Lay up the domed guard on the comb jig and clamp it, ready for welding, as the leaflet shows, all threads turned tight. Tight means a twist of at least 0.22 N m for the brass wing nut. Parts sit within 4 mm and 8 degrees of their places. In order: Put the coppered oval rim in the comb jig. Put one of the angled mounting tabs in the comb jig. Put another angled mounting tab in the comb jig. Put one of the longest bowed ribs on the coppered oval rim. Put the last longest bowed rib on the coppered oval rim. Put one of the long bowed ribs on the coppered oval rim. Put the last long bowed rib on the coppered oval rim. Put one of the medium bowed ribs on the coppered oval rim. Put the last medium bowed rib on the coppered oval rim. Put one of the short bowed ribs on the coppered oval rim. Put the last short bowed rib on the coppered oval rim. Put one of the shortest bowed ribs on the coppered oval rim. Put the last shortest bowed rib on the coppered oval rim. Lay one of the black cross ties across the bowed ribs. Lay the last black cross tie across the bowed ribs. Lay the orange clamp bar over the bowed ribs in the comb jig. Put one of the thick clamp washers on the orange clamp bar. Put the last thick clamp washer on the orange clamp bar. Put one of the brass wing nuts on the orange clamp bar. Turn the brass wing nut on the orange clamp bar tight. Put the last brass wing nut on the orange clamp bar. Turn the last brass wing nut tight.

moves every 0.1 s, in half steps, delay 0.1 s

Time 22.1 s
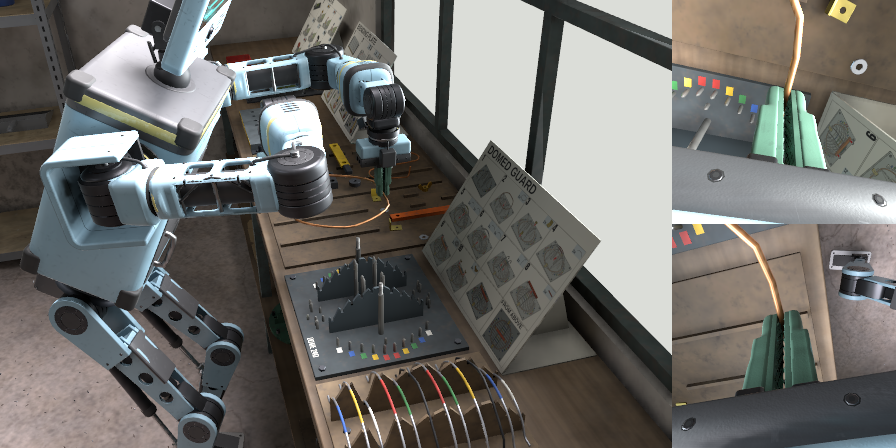C531 R469679569501600500403501475004e484622493 L522678583500600500597500525004e490627652

B515462500
B514462500
B514463500
B514464500
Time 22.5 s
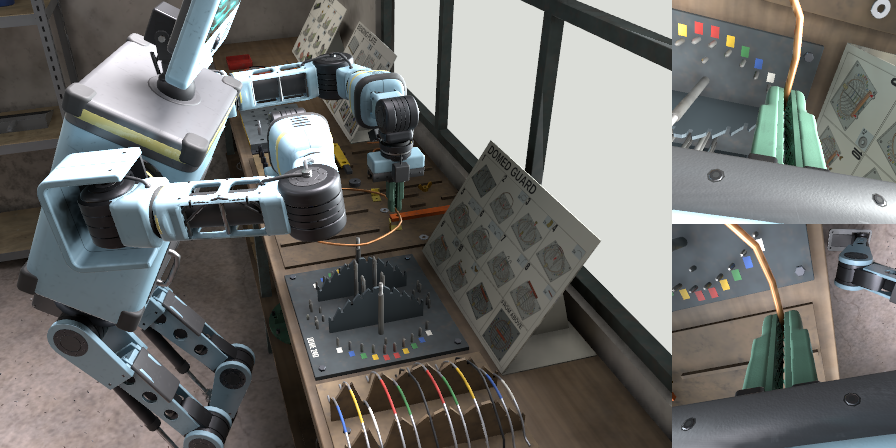C531 R475679551500600500403500475004e489622476 L528678566500600500597500525004e495627635

B514465500
B513466500
B512468500
B511471500
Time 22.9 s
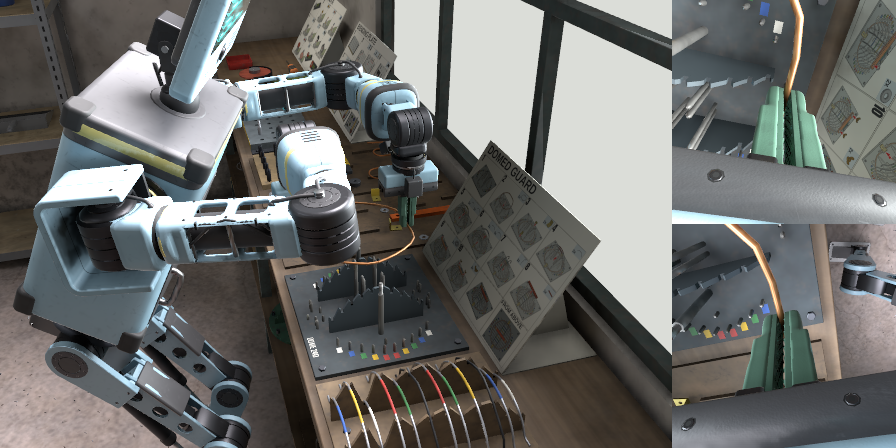C531 R480679536500600500403500475004e494622460 L533678550500600500597500525004e500627619

B510475500
B509478500
B508481499
B507484499
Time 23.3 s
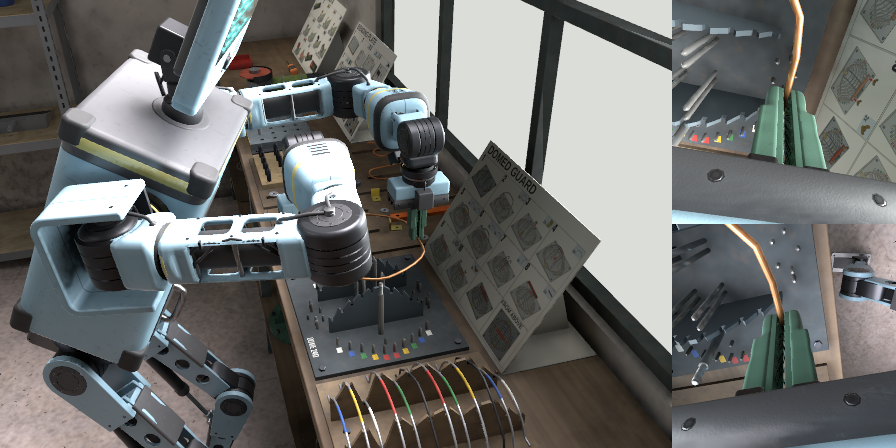C531 R483679524500600500403500475004e498623448 L536678538500600500597500525004e504627607

B505488500
B503492501
B501496500
hold
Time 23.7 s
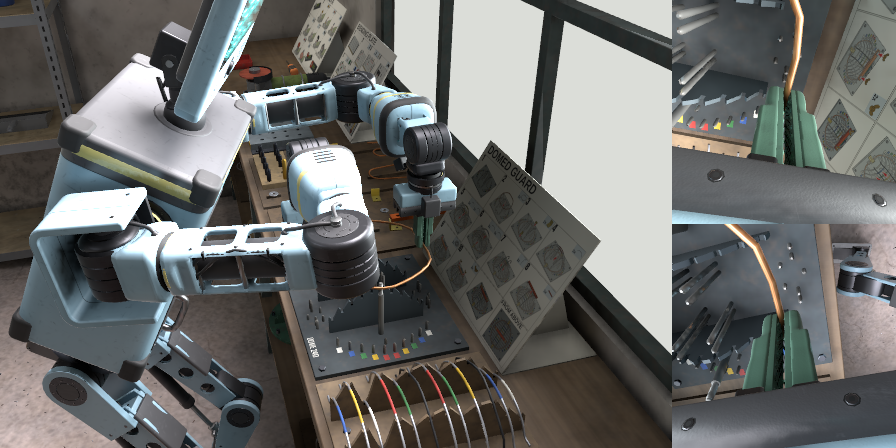C531 R485679518500600500403500475004e500623442 L538678532499600500597500525004e506627602

hold
hold
hold
R500502500500500500500 L500502500500500500500
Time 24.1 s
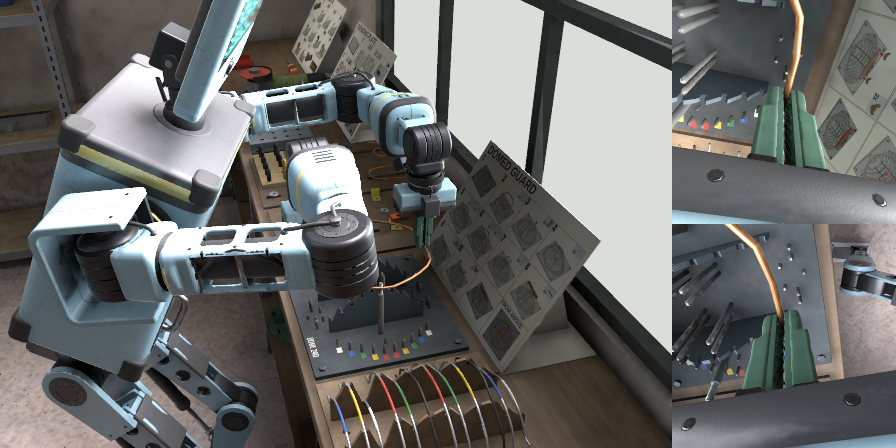C531 R485679518500600500403500475004e500622442 L538678532500600500597500525004e506627601

R498514501 L498514501
R496532500 L498532501
R496554500 L498554501
R498572501 L500570500
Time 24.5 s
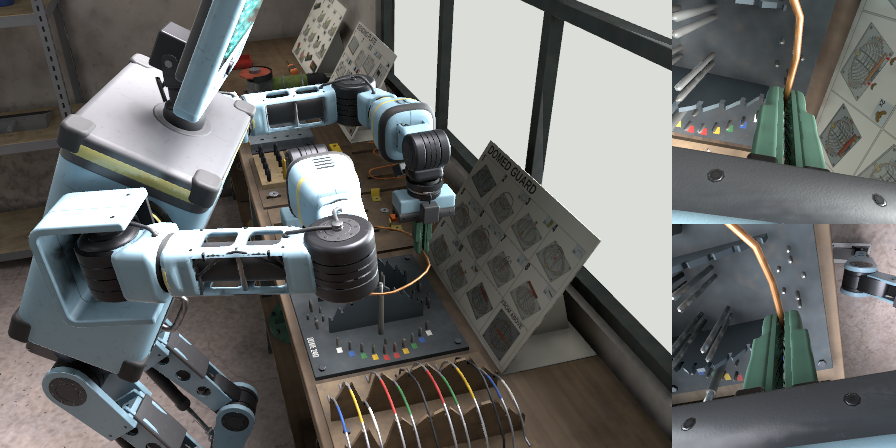C531 R485683518501600500403501475004e500624442 L538683532500600500597500525004e506629601

R498580501 L500578500
R498578501 L500576500e499534498
R498562501 L500558500e500522496
R500542500 L500538500
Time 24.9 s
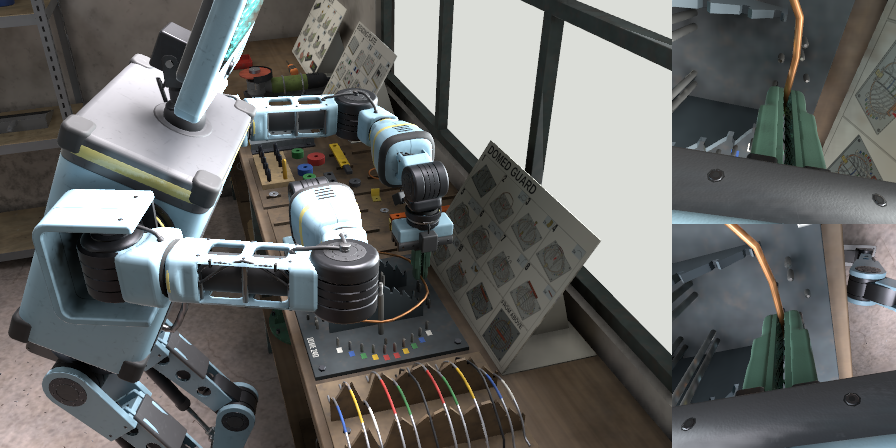C531 R485700518500600500403500475004e500634443 L538699532499600500597501525004e506637601

R500522500 L500518500
hold
hold
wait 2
R498510501 L498510501
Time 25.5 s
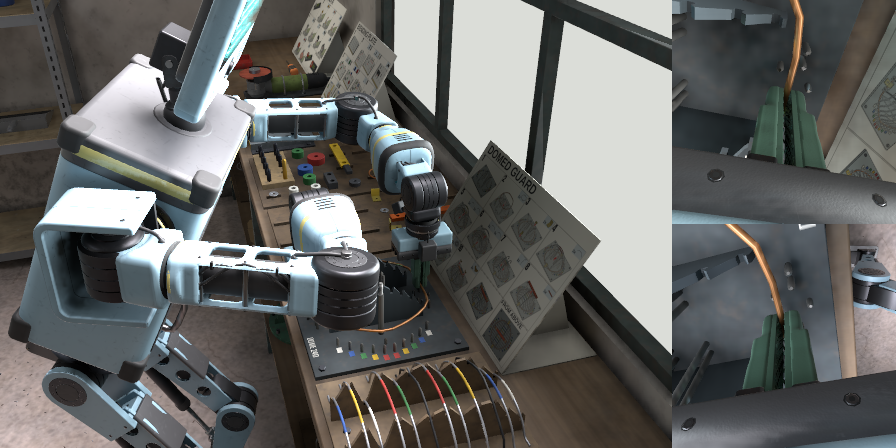C531 R485704518501600500403501475004e500638443 L538703532500600500597500525004e506639601

R498520501 L498520501
R498524501e500508504 L498524501
R500520500 L500520500
R500520500 L500518500
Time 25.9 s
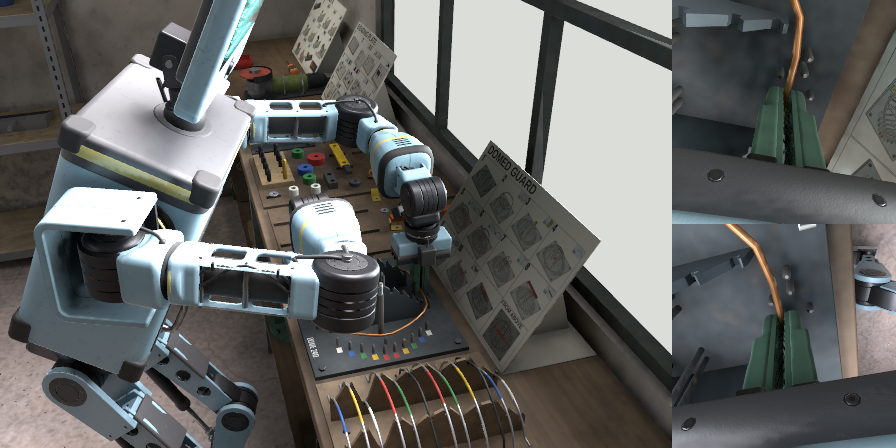C531 R484707518501600500403501475004e500639443 L538706532500600500597500525004e506641601

R500520500 L500518500
R500518500 L500518500
R500516500 L500516500
L500510500
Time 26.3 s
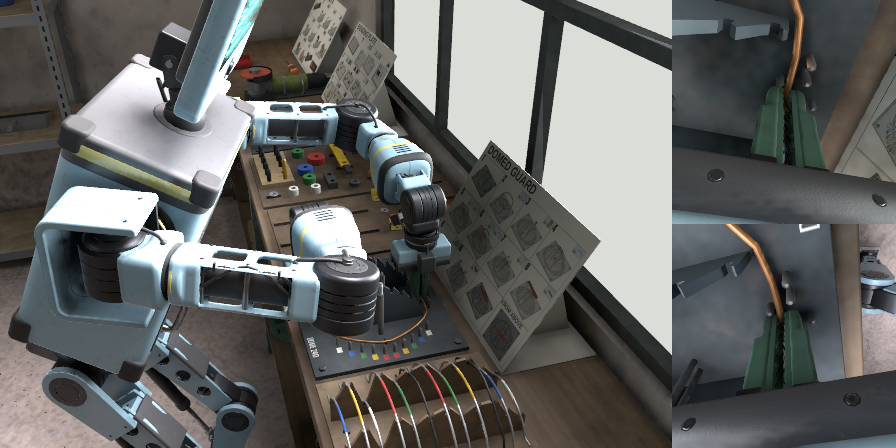C531 R484712518501600500403501475004e500642444 L538710532500600500597500525004e505643601

R500502500
hold
hold
R500500500500500500510 L500500500500500500510
R500500500500500500509 L500500500500500500509
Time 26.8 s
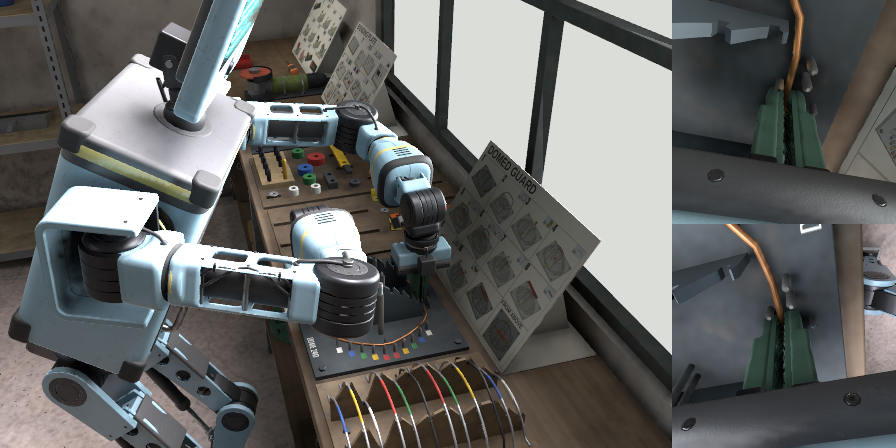C531 R484713518500600500403500475004e500642444 L538712532500600500597500524004e505644600

hold
hold
R500492500 L500492500
R500476500 L500476500
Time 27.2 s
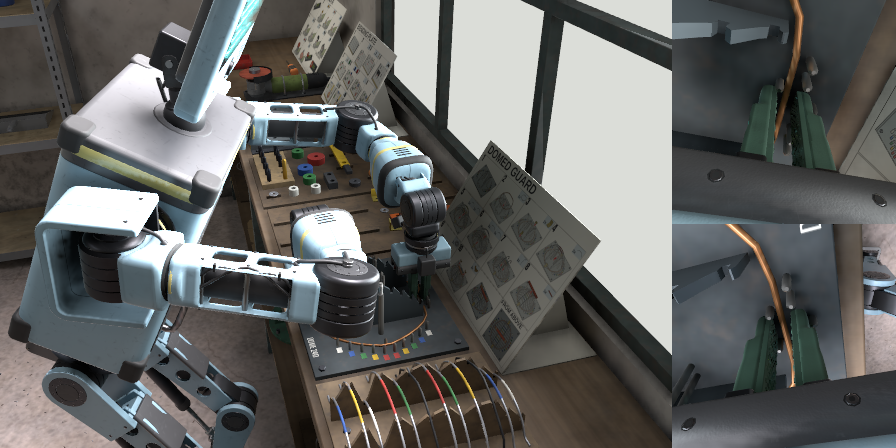C531 R484713518500600500403500475013e500642444 L538712532500600500597500524013e505644600

R502452495 L499458512
R506430484 L495442533
R512420468 L492444556500502500500e484466557
R519422450 L489460579500506500500e475470572
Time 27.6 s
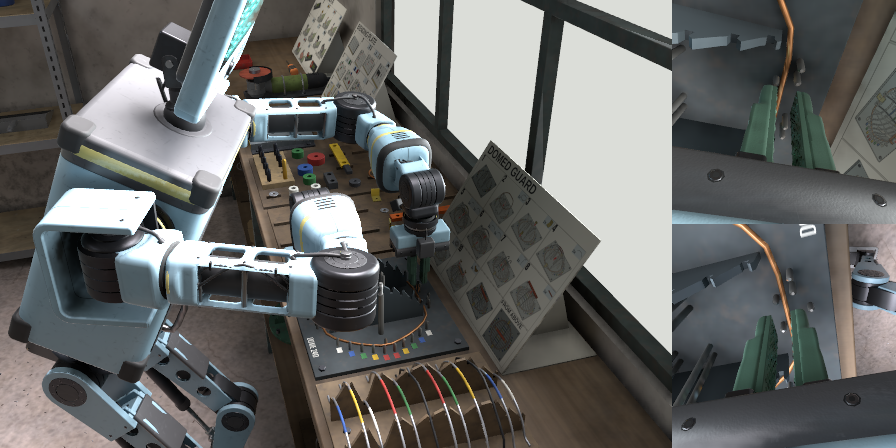C531 R485701516501600500403501475013e500637442 L537701537500600500597500524013e505640604

R529434432 L487476595500508500505e465482583
R534450419 L485490600501508502500e458492584
R537466411 L487496600501508502500e451494583
R539478406 L485500600500508500500e447498578
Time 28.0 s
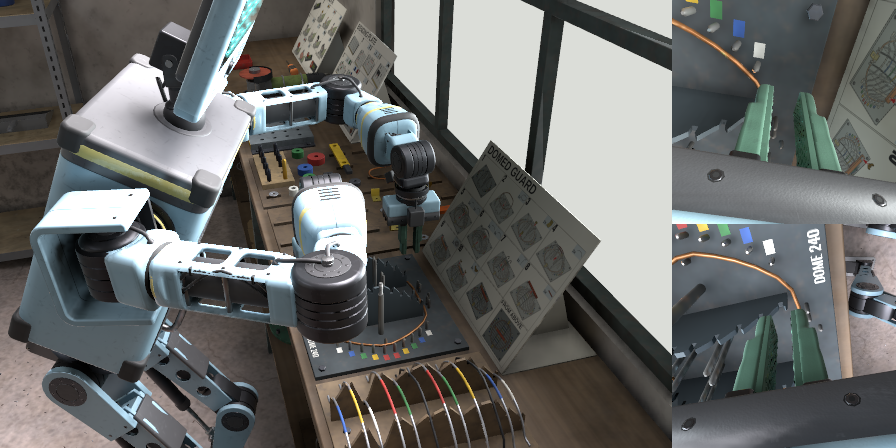C531 R492688500501600500403501475013e496628426 L534697557500600500598500519018e497636622

R541486405 L485500600500508500500e442496576
R539494404 L485502600501506502500e442494567
R540498403 L487500600500508500500
R540500403 L487500600500510500500
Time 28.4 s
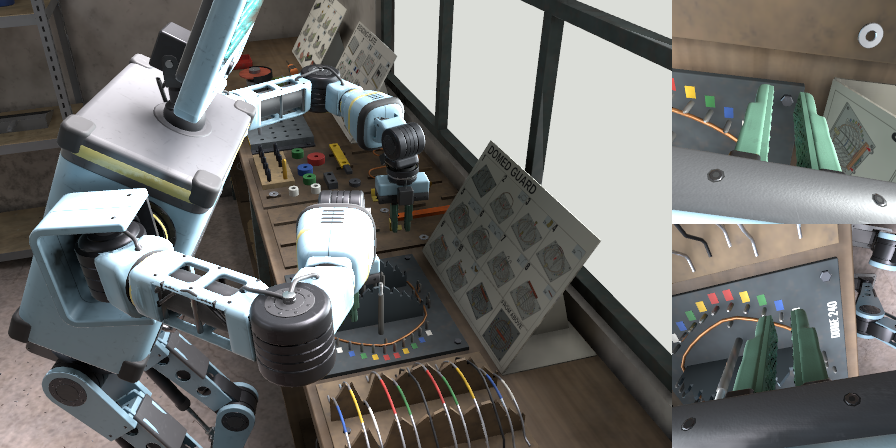C531 R501685479500600500403500475013e486626406 L531697580500600500599500513018e485635638

R540500403e446500441 L486500598500510500500
R540500403e447496449 L487502593
R540500408e449498455 L488502577
R537500411 L494502555
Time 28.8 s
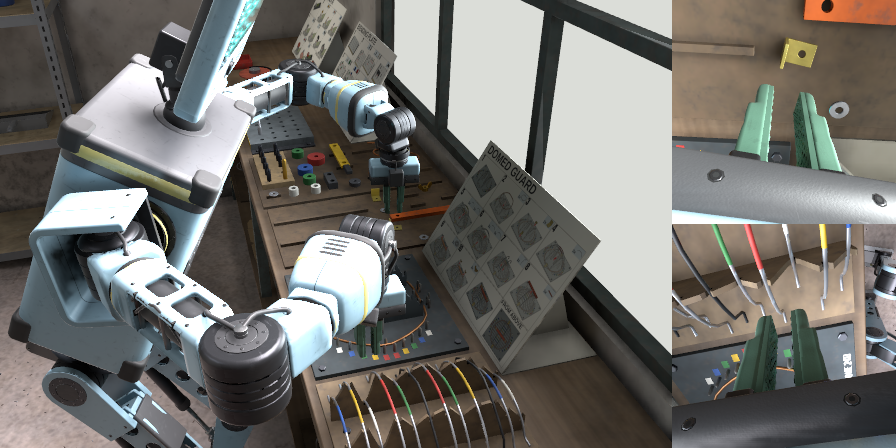C531 R510685458500600500403500475013e474627392 L527697600500600499600500508018e471634649

R530502425 L497502532
R522502446
R513502470
R506502489 L500500500
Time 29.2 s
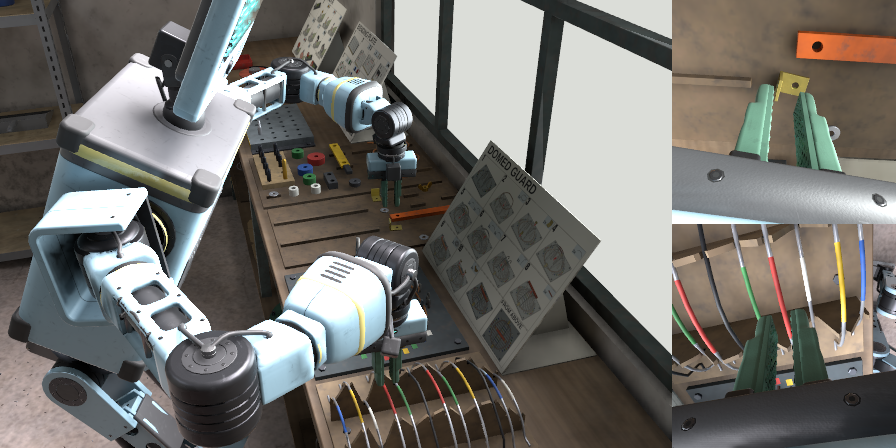C531 R516685444500600500403500475013e466628385 L527697606500600500600500508018e466634652

hold
R500500500
hold
L500506496500502500500
L499516487
L498532486503502501500
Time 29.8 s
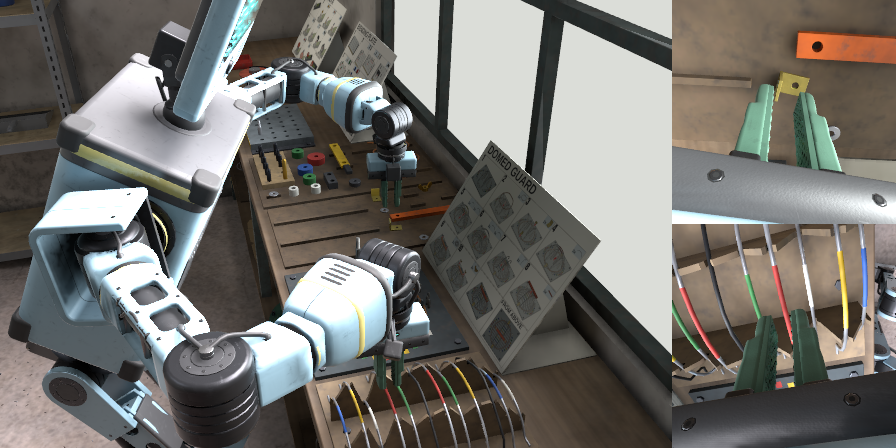C531 R516685443500600500403500475013e465628385 L527698606500600500600500507018e466634652

L497544488
L499544492500502500500
L498534496
L500522500
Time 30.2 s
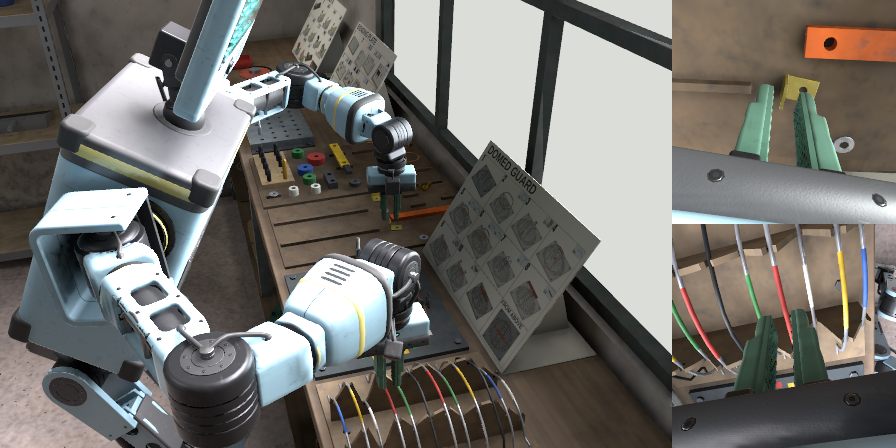C531 R516686443500600500403500475013e465628385 L526706603499600501600501506018e469637651

hold
hold
hold
L500500500500500500482
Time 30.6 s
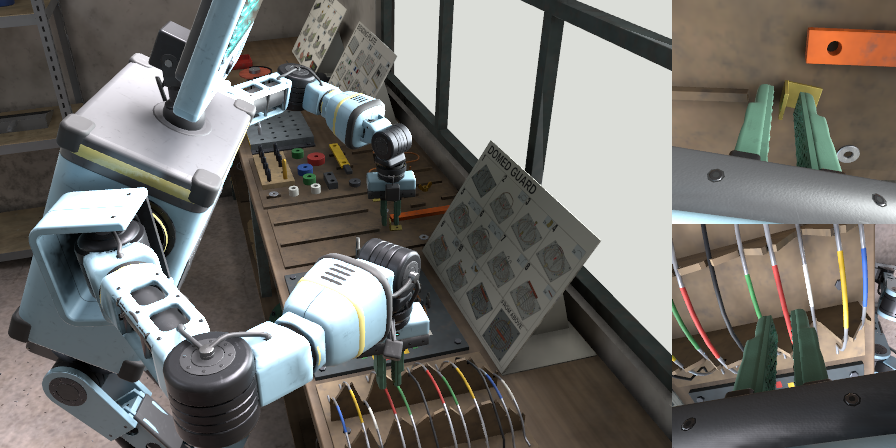C531 R516685444500600500403500475013e465628385 L526709603500600501600500506018e469638651

hold
hold
hold
L499490498
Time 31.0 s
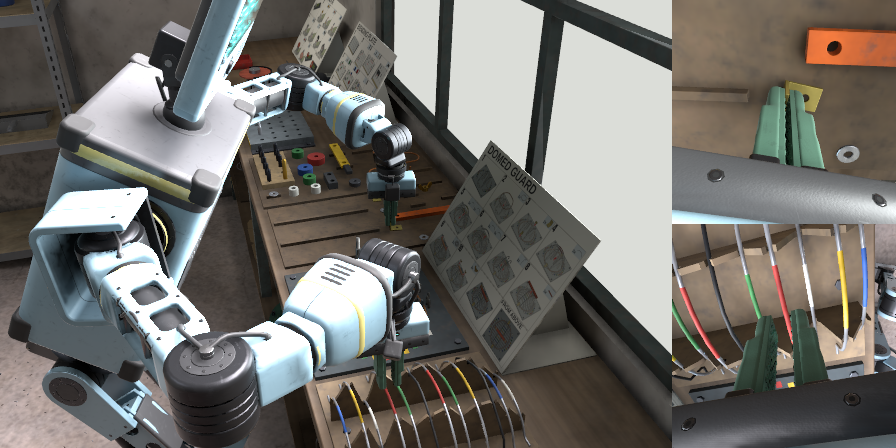C531 R516685444500600500403500475013e465628385 L526709603500600501600500506002e469638651

L500474496
L505462476
L511460441e538486477
L516466412500496500500e557488462
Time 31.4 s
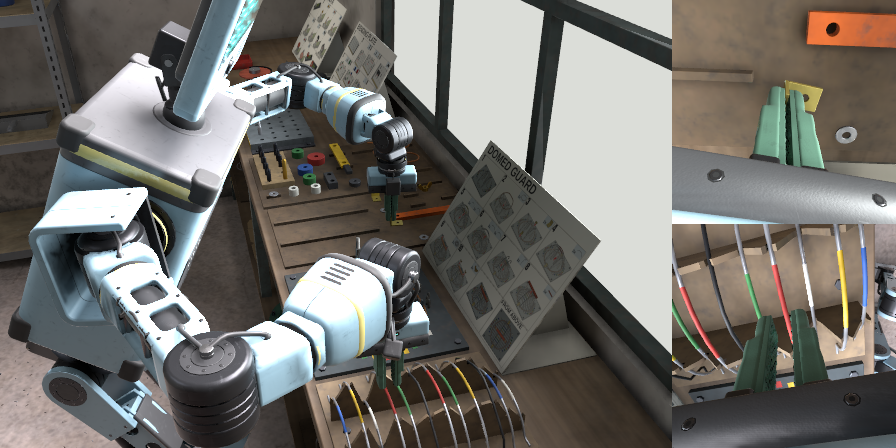C531 R516685444500600500403500475013e465628385 L527703599500600500600500506002e470637650

L518476398500490500500e567496449
L519486393500488500500e569500439
L520494393500490500500e569502433
L520498391500490500500e567502424
